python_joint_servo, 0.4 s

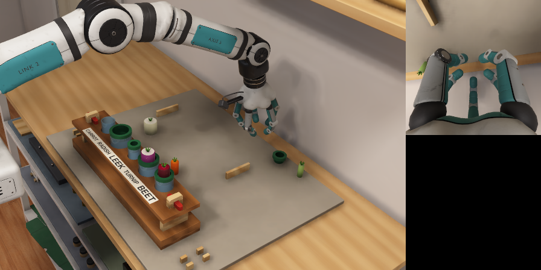R joints 5 66 49 0 54 -30, 831 -64 945, 19 -2 -98, 89 43 17, 46, tips 0 -31 146, 29 -10 146, 18 25 146, -18 25 147, -30 -10 146. Torso joints 754. Base. Camera 3 -905 1729, 49 65 -58, 82 -58 4
arm.servo_j([0.084, 1.153, 0.852, 0.001, 0.938, -0.523])
arm.gripper.move(0.046)
arm.move_thumb(0.000, -0.031, 0.146)
arm.move_index(0.029, -0.010, 0.146)
arm.move_middle(0.018, 0.025, 0.146)
arm.move_ring(-0.018, 0.025, 0.147)
arm.move_little(-0.030, -0.010, 0.146)
torso.move(0.754)
base.move(0.000, 0.000, 0.000)

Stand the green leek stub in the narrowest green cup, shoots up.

arm.servo_j([0.078, 1.301, 0.600, -0.005, 1.036, -0.523])
